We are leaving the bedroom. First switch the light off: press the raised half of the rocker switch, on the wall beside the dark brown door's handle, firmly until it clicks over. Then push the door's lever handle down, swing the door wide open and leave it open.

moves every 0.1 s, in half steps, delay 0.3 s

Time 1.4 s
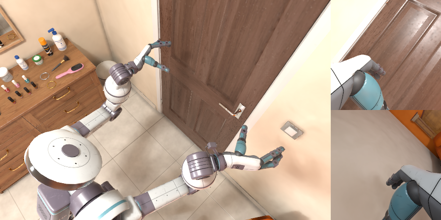C561 R590693328565512575576496435119t521486652i530630654m506630655e536803314 L504712447598521501495527404119t521513652i530370654m506370654e413818429

hold
R500494500e492494515 L500494500e511498491
R498480498e477478539 L498480498e529492477
R496462498e465460554 L498462498e538480467
R495450495502500498500e461444556 L496448498502500498500e539464463
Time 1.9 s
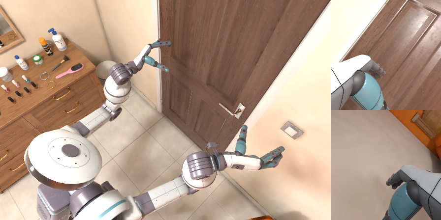C561 R590693328565512575576496435119t521486652i530630654m506630655e536803314 L504712447598521501495527404119t521513652i530370654m506370654e412818429

R497440496e463434554 L496438498e541454465
R498444498e466434544 L498442498e534452470
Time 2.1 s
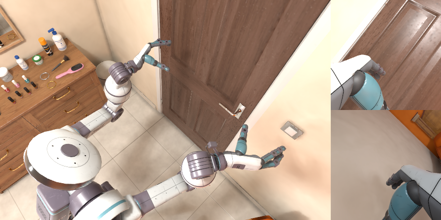C561 R590690328564512576576496436119t521486652i530630654m506630655e534800317 L504709447598521501495527404119t521513652i530370654m506370654e415817427

R498450500e468442532 L500448498e522454472
R500454498e466446526 L500454498e514458471
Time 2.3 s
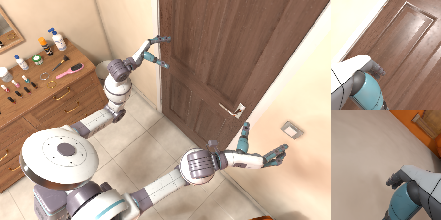C561 R589684327564511576577496436119t521486652i530630654m506630655e530794323 L503703447598520501495528404119t521513652i530370654m506370654e419813424

R498450498e464444526 L498452500e514456471
R498452500e463444524 L498452500e512456469
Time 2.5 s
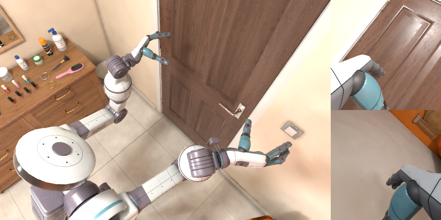C561 R589677327564511576577496436119t521486652i530630654m506630655e527787328 L503696447598520501495528404119t521513652i530370654m506370654e423808420

R500458500500502500500e459448521 L500458498e510458467
R502462500e455452521 L500462500e507462463
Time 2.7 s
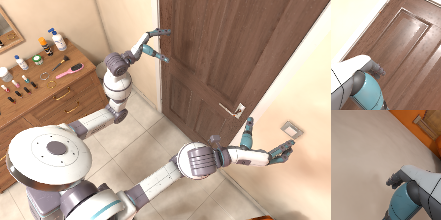C561 R589672327564511576577495436119t521486652i530630654m506630655e524781331 L503691446598520501495528404119t521513652i530370654m506370654e425803418

R504472502e447456522 L504472502e504466456
R505484505500500502500e441464519 L505486505e498476451
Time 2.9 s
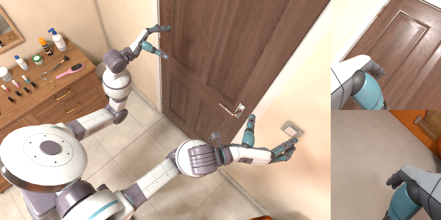C561 R589667327564511576576496436119t521486652i530630654m506630655e520775334 L503686446598520501495528404119t521513652i530370654m506370654e426798414

R507500509498500502500e451480522 L507504505498500502500e506492456
R505510507e474494517 L503512504e509504475
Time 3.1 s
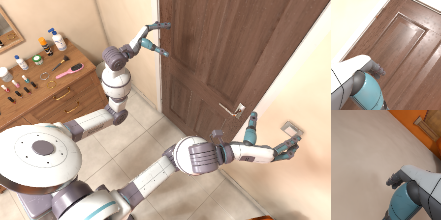C561 R589663327565511575576495435119t521486652i530630654m506630655e515769336 L503682446598520501495528404119t521513652i530370654m506370654e427794411

L503510504
R502494498
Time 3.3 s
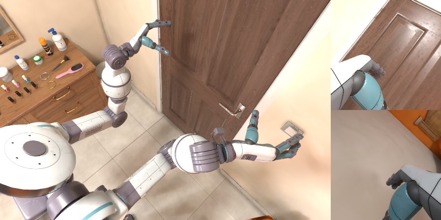C561 R589662328564511576576496436119t521486652i530630654m506630655e509765338 L503681447598520501495528404119t521513652i530370654m506370654e427791406

hold
hold
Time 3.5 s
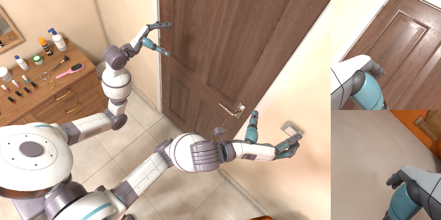C561 R590664328564513576576495436119t521486652i530630654m506630655e505765340 L504684447598521500495526404119t521514652i530370654m506370654e428792402

Rt513508503i501506498m500502500
Rt553539499i502518492m500513498
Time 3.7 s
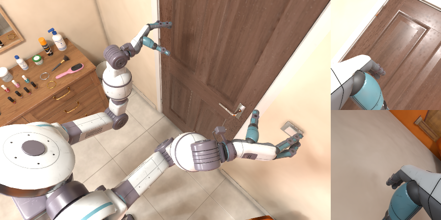C561 R590664329564512575576495436119t521486652i530630654m506630655e506765340 L504683448598521501495526404119t521513652i530370654m506370654e428791403

Rt574577480i505536478m500538489
Rt558604454i507541470m500551477
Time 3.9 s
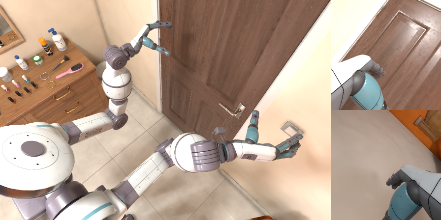C561 R590663328565512575576495436119t522486652i530630654m506630655e506765340 L504683447598521501495527404119t521514652i530370654m506370654e428791403

Rt504607441i506531473m501537480
Rt477572456i503515485m501517487
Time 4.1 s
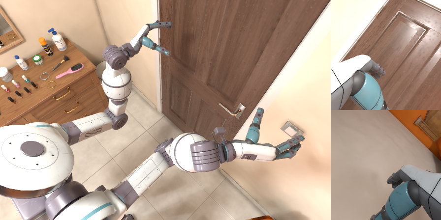C561 R590663328565512575576495435118t539496655i531635651m506634654e506765340 L504683447598521501495527404119t521514652i530370654m506370654e428791403

Rt480530482i501504496m500509490
Rt491504500i497493507m500502498
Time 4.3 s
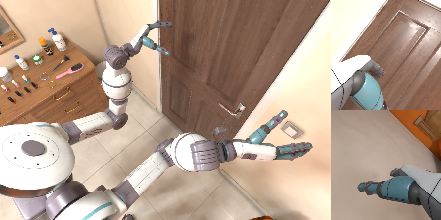C561 R590663328565512575576495435077t601574625i536668631m506675640e506765340 L504683447598521501495526404119t521513652i530370654m506370654e428791403

Rt496487511i490460528m499469518
Rt487471516i488419535m499402519
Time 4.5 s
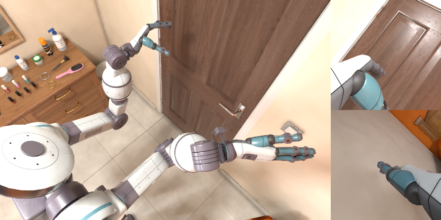C561 R590663328565512575576495435036t582622594i537674624m506683633e506765340 L504683447598521501495527404119t521514652i530370654m506370654e428791403

Rt473455512i492407523m502376474
Rt459445496i498428505m503407448
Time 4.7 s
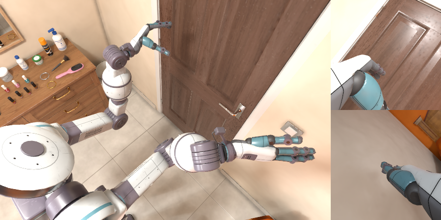C561 R590663328565512575576495435035t579622595i536671627m506685630e506765340 L504683447598521501495527404119t521514652i530370654m506370654e428791403

Ri500463497m503462451
Rt480475494i500486497
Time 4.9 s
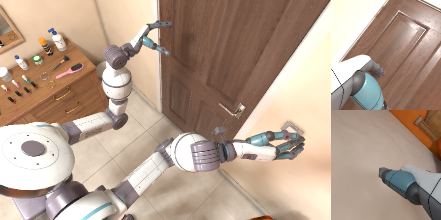C561 R590663328564512575576495436000t570605608i526620656m505620654e506765340 L504683447598521501495527404119t521514652i530370654m506370654e428791403

Rt493494495i500493499m500498492
Rt496496497i501494499m500500494
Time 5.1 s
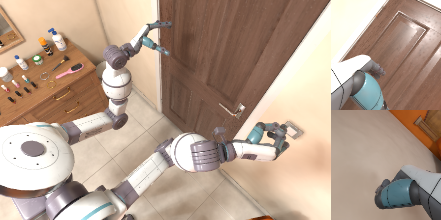C561 R590663328565512575576495435000t545572607i525573657m508557608e506765340 L504683447598521501495527404119t521514652i530370654m506370654e428791403

Rt498498498i500497499 Lt513492503i501494498m500498500
Rt498498499i500497499 Lt553461499i502482492m500487498
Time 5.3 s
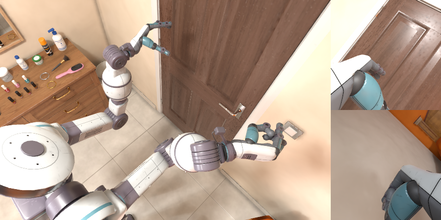C561 R590663328565512575576495435000t533558602i525566655m508555599e506765340 L504683447598521501495527404119t521514652i530370654m506370654e428791403

Ri500497499 Lt574423480i505464478m500462489
Lt558396454i507459470m500449477
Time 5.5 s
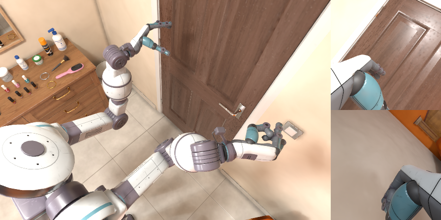C561 R590663328565512575576495435000t531556600i525563655m508554594e506765340 L504683447598521501495527404119t522513652i530370654m506370654e428791403

Lt504393441i506469473m501463480
Lt477428456i503485485m501482487
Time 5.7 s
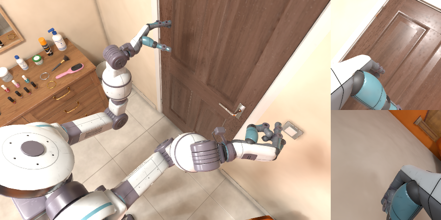C561 R590663328565512575576495435000t530555600i525562654m508555593e506765340 L504683447598521501495527404113t555494655i531360649m506362654e428791403

Lt480470483i501497496m500490490
Lt489493498i499506505m500496495
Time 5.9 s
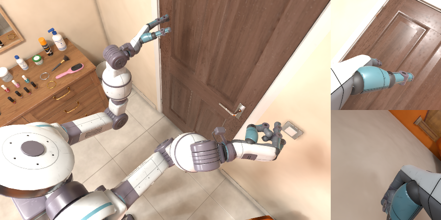C561 R590663328565512575576495435000t530555600i526560654m508555593e506765340 L504683447598521501495527404077t602426625i536332631m506325640e428791403

Lt500501501i498529515m500515510
Lt502503502i497554511m500550520
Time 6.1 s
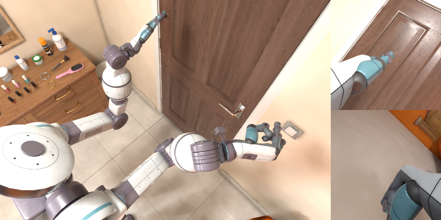C561 R590663328565512575576495435000t530555600i526560654m508555593e506765340 L504683447598521501495526404036t582378594i537326624m506316632e428791403

Lt503505503i497559500m501565510
Lt505505502i498542489m501560497
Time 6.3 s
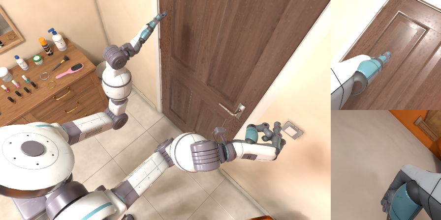C561 R590663328565512575576495435000t530555600i526559654m508555593e506765340 L504683447598521501495527404034t579376595i537331630m506313628e428791403

Lt503503502m500533493
Li500507496
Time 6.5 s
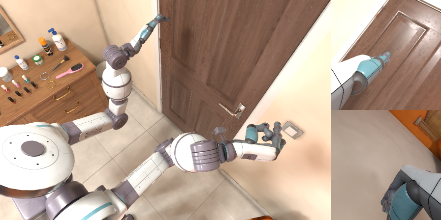C561 R590663328565512575576495435000t530555600i526559654m508555593e506765340 L504683447598521501495527404000t580378596i534370641m506346646e428791403

Lm500506498
hold
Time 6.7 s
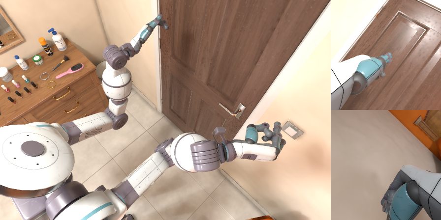C561 R590663328565512575576495435000t530555600i526559654m508555593e506765340 L504683447598521501495527404000t582381597i533396632m507385641e428791403

R506508503498502502500e510514481 L511512495502500502500m500502498e481506510
R511520507496502501500e526534457 L523528491505500505500e457514523
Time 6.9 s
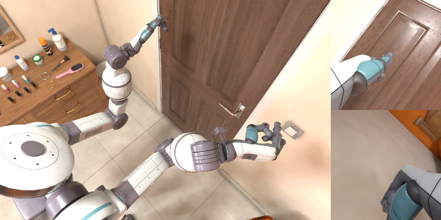C561 R590663328565512575576495435000t530555600i526559654m508555593e506765340 L504683447598521501495527404000t583382598i533399630m507392640e428791403

R523536513492502501500e537556432 L538548487509500507500e427522539
R530548516488502500500e541566412 L553564482511500509500e409518551
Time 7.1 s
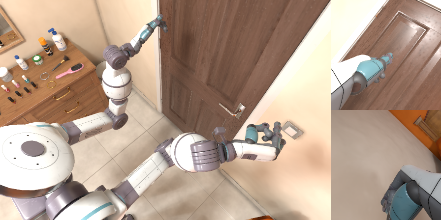C561 R590663328565512575576495435000t530555600i526559654m508555593e506765340 L504683447598521501495527404000t583382598i533399630m507395638e428791403

R538558519486504500500e543568399 L563578478513500510500e426522531
R540564521484504502500e540566390 L570586473515502512500e458530497
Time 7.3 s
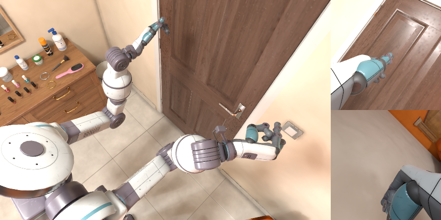C561 R591666329565514574575494435000t530555600i526559653m508555593e508768336 L507686446597523502495529404000t583382598i533399630m507395638e424792405

R542570521484504502500e537560386 L574592469516502514500e483536476
R544566520484504500500e534548387 L574588469517502512500e492532471
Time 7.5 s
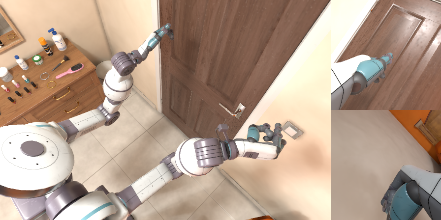C561 R594670330566517573575492434000t530555600i526559653m508555593e512775327 L511692445597526503494532405000t583382598i533399630m507395638e415794410

R544572522484504502500e519542412 L574592471517502512500e484526484
R541568523484504502500e501534446 L574592473517500512500e478512501
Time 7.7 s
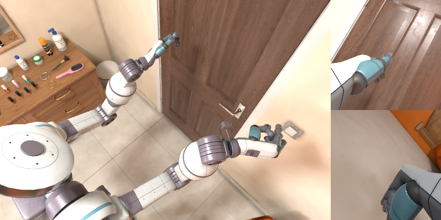C561 R599679333568523570573488433000t530555600i526559653m508555593e517782316 L520703441595531504492538408000t583382598i533399630m507395638e410797410

R539564525484504500500 L571588477517500512500e484506502
R541568525482506500500 L570592475514502514500e498512488
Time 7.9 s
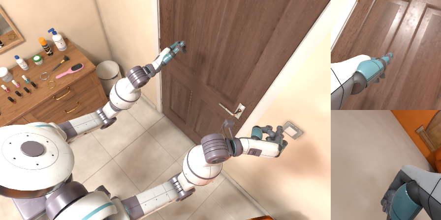C561 R603685334569526567572485432000t530555600i526559653m508555593e520787304 L526710439594534506490542410000t583382598i533399630m507395638e409801407

R544570522482506502500 L572594471514502514500e509518477
R544568520484506502500 L576590469517500512500e508508485
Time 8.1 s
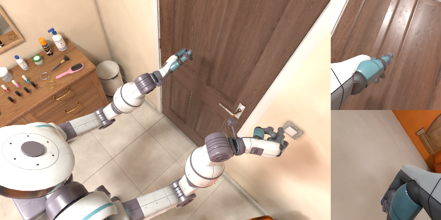C561 R609694337570532564571480432000t530555600i526559653m508555593e521791298 L536722435592539509488548413000t583382598i533399630m507395638e407802407

R544570520484506502500 L576592471517500512500e503494504
R541568523484506500500 L572588475517500512500e510492501
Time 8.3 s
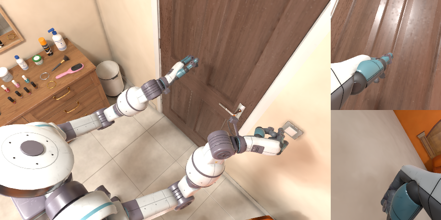C561 R613701339572536560569476432000t530555600i526559653m508555593e519794295 L543733432590543510484552416000t583382598i533399630m507395638e406803406

R539568525484506500500 L570590475514502514500e516490502
R541568523484506502500 L574592471514502514500e522486503
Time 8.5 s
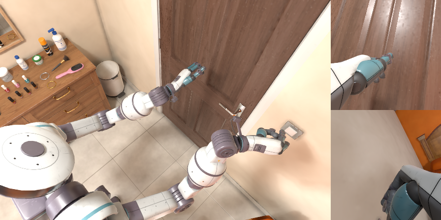C561 R617707341572539557568473432000t530555600i526559653m508555593e519796292 L549740430588546512482555419000t583382598i533399630m507395638e408805404

R544570522484506502500 L574590473516500514500e529488494
R544568522484504500500 L574590471517500512500e537498474
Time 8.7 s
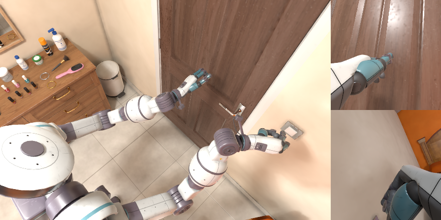C561 R622716344574544552566468432000t530555600i526559653m508555593e518798290 L559752426585550516479560423000t583382598i533399630m507395638e409804405

R542570521484504500500 L574590471517500512500e543502465
R542566521484506502500 L572590473517502512500e545500463
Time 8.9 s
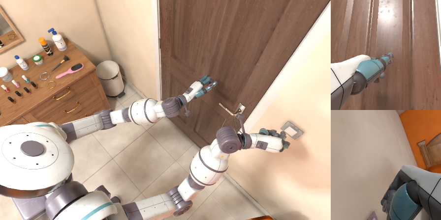C561 R627724346574547547565465433000t530555600i526559653m508555593e517799289 L566762423583553518476564427000t583382598i533399630m507395638e411802405

R538562521486506502500 L566582474515502512500e545498463
R534556520488504500500 L559572477513500512500e543494465
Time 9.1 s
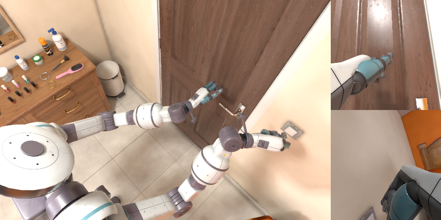C561 R631731348575550543564460434000t530555600i526559653m508555593e517800288 L574772420580556522473567431000t583382598i533399630m507395638e415802402

R526544515490504501500 L546554484511500509500e536494472
R519530508492502501500 L532538486507500505500e525496481
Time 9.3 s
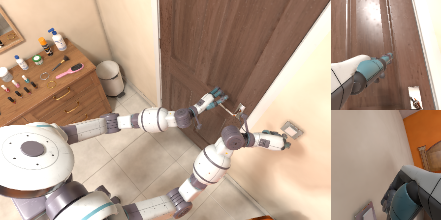C561 R635737349575553539563458435000t530555600i526559653m508555593e517800287 L580779418578557524470569434000t583382598i533399630m507395638e419802398

R507516505 L515522494504500502500
R502506502498500500500 L504508499
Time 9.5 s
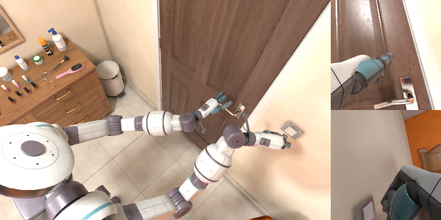C561 R639744352576555535562455436000t530555600i526559653m508555593e517800287 L588789415575560528466571438000t583382598i533399630m507395638e424801394

hold
hold
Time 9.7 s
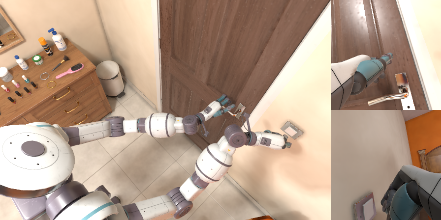C561 R641747352576556532562453437000t530555600i526559653m508555593e517800287 L591792414574560529465572440000t583382598i533399630m507395638e427801392

R507504505 L505508505
R517506512 L513516512
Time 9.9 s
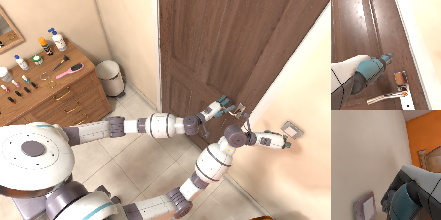C561 R641747352576556532562453437000t530555600i526559653m508555593e517800287 L591793414574560529465572440000t583382598i533399630m507395638e428801392

R524508519 L520522519
R527508524 L524526521
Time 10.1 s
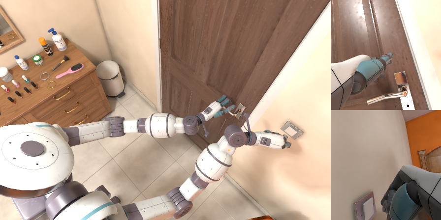C561 R641747352576556532562453437000t530555600i526559653m508555593e517800287 L591793414574560529465572440000t583382598i533399630m507395638e428801392

R526508521 L522530517
R522506519 L516536514
